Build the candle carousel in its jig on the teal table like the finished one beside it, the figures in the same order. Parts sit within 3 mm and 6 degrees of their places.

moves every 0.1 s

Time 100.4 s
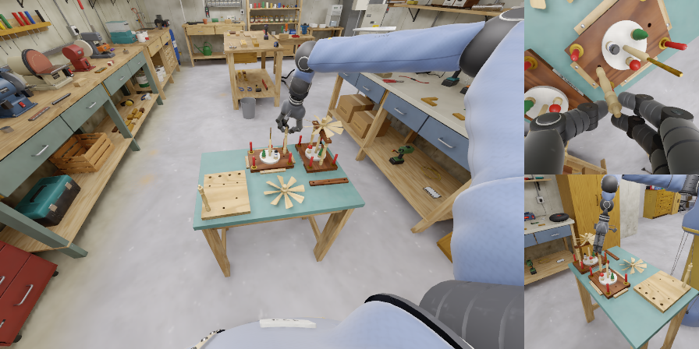C544 R527616457493594533417476550007t500485676i515517678m485510676e619512367

hold
hold
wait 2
R498498498
hold
hold
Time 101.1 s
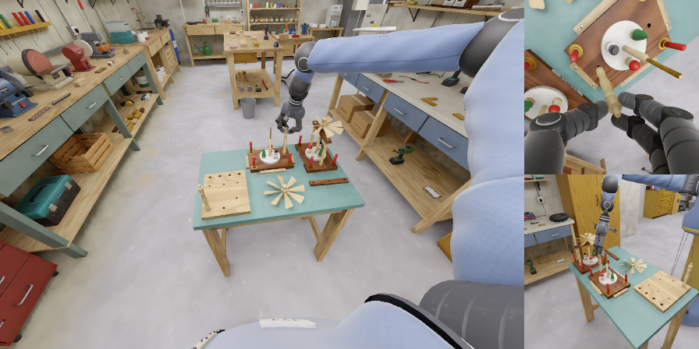C544 R527616456493594533417476550007t500485676i515517678m485510676e619512367

hold
R499499498
R498501498
R498503498
R498504498
R499504498e499502501
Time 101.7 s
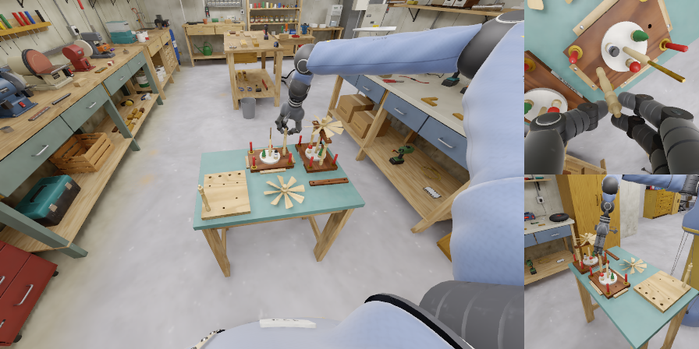C544 R526618456493594533417476550007t500485676i515517678m485510676e619513367

R499504498
R500503499500500501500
R501503499
R502503499500500501500
R501504499500500501500
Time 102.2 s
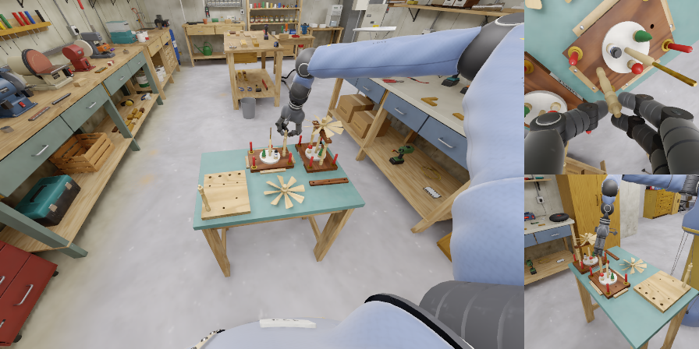C544 R527621456492594533417475550007t500485676i515517678m485510676e620514367

R500504499
R499504499
hold
hold
hold
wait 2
